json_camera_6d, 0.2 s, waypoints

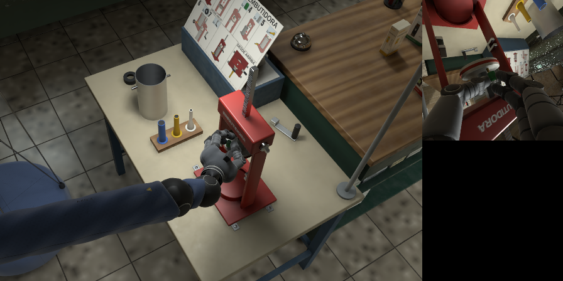R 54 7 1302, 26 -44 86, -74 -66 -11, 4, tips 0 -15 177, 15 15 178, -15 9 176. Base. Camera 1387, 5 -58 -81
{"arm": {"position": [0.054, 0.007, 1.302], "rotation": [-0.619, 0.609, 0.496, -0.741, -0.663, -0.111], "gripper": 0.004, "thumb": [0.000, -0.015, 0.177], "index": [0.015, 0.015, 0.178], "middle": [-0.015, 0.009, 0.176]}, "base": [0.000, 0.000, 0.000]}

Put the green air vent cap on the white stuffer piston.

{"arm": {"position": [0.059, 0.004, 1.306], "rotation": [-0.621, 0.597, 0.507, -0.738, -0.663, -0.124], "gripper": 0.000, "thumb": [0.000, -0.010, 0.175], "index": [0.015, 0.006, 0.175], "middle": [-0.015, 0.008, 0.176]}, "base": [0.000, 0.000, 0.000]}
